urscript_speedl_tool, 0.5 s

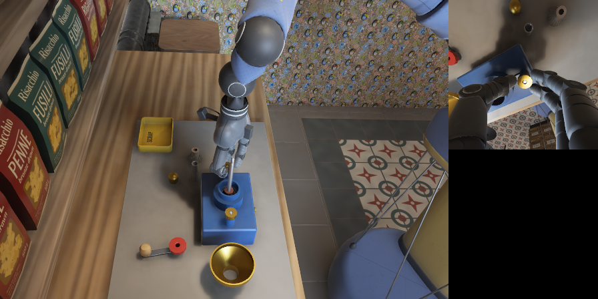R 57 709 627, 0 100 0, 46 0 89, 24, tips 0 -24 176, 15 22 177, -15 23 178. Camera 843, 5 72 69, 100 -7 0

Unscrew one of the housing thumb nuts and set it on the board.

speedl(in_tool([0.005, 0.003, 0.002, 0.00, 0.00, 1.85]), a=5)
rq_move(212)
set_thumb([0.000, -0.002, 0.000])
set_index([0.000, 0.005, 0.000])
set_middle([0.000, 0.004, 0.000])
